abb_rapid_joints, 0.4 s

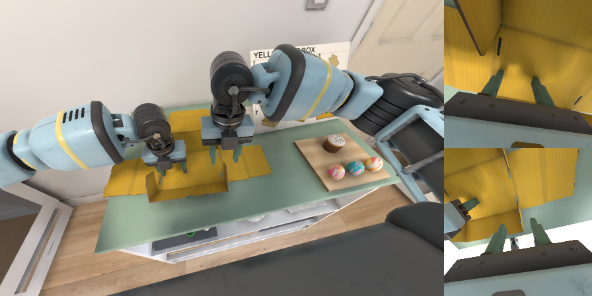R joints 118 27 -80 109 -85 97 -93, 442 -73 123, -6 5 -100, -8 -100 -4, 50. L joints 115 26 -94 99 -97 84 -109, 503 85 15, 1 0 -100, -4 -100 0, 59. Torso joints 356. Base. Head -12 50. Camera 206 -16 453, 63 -13 -77, -21 -98 0
T_ROB_R: MoveAbsJ [118.5,27.4,-79.9,109.2,-85.0,96.9,-93.5], vmax, fine, tool0;
T_ROB_R: g_MoveTo 50.1;
T_ROB_L: MoveAbsJ [115.2,25.6,-94.0,98.5,-96.5,84.2,-108.7], vmax, fine, tool0;
T_ROB_L: g_MoveTo 59.3;
Set_torso [356.2];
Set_base [0.0,0.0,0.0];
Set_head [-12.0,50.0];

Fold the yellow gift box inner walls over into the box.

T_ROB_R: MoveAbsJ [118.5,37.9,-80.4,111.4,-85.2,96.1,-101.8], vmax, fine, tool0;
T_ROB_R: g_MoveTo 69.1;
T_ROB_L: MoveAbsJ [115.0,22.0,-95.1,96.4,-96.4,83.4,-107.9], vmax, fine, tool0;
T_ROB_L: g_MoveTo 59.5;
Set_base [-0.1,0.0,0.0];
Set_head [-12.2,49.9];
